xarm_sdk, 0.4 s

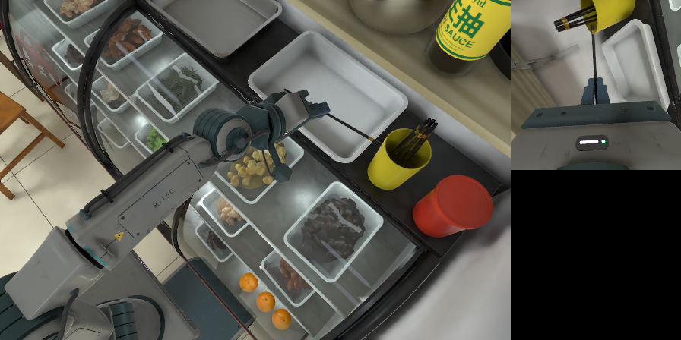R 658 -37 250, 87 -19 -45, -36 36 -86, 5. Camera 333 -207 790, 26 29 -92, 72 -70 -1
arm.set_servo_cartesian([658.0, -37.5, 249.7, -117.3, 14.1, -109.7])
arm.set_gripper_position(37)

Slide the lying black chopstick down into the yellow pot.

arm.set_servo_cartesian([640.3, -65.4, 274.2, -128.4, 41.5, -132.1])
arm.set_gripper_position(0)
